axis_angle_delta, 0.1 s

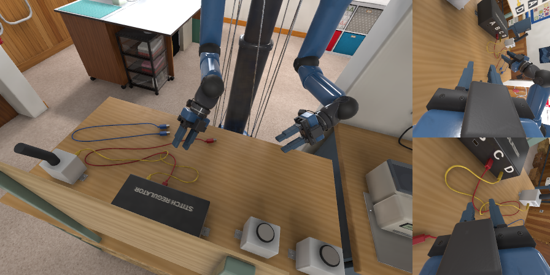R 544 -231 93, 58 -34 -74, 40 -67 62, 36. L 500 109 137, 47 -75 -46, -30 -63 72, 36. Base. Camera 940 -109 632, -64 -6 -77, -17 98 6

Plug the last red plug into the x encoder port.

right position: -1.9 2.0 -0.4; rotation: -0.71 0.50 0.50 14.9
left position: 0.0 0.0 0.0
base: 0.0 0.0 0.0
